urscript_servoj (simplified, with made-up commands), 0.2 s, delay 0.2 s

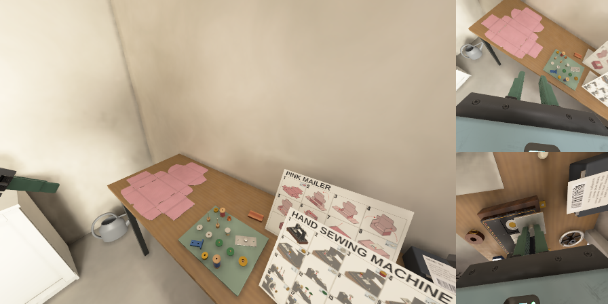R joints 113 100 -117 103 -105 84 -48, 262 -626 945, -12 -17 -98, 81 -59 1, 12. L joints 69 103 -31 129 -81 66 21, 376 406 1246, 66 -17 -73, -24 -97 0, 30. Torso joints 505. Base. Camera 122 1 1460, 89 2 -45, 2 -100 0
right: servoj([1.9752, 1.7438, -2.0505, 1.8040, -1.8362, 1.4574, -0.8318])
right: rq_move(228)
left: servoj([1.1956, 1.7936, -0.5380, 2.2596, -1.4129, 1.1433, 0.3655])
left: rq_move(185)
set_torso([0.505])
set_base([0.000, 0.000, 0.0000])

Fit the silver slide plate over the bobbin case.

right: servoj([1.9650, 1.8793, -2.2180, 1.8879, -1.9444, 1.3218, -0.8211])
right: rq_move(237)
left: servoj([1.1801, 1.7820, -0.5498, 2.2571, -1.4290, 1.1411, 0.3687])
set_torso([0.509])
set_base([0.000, 0.000, -0.0001])
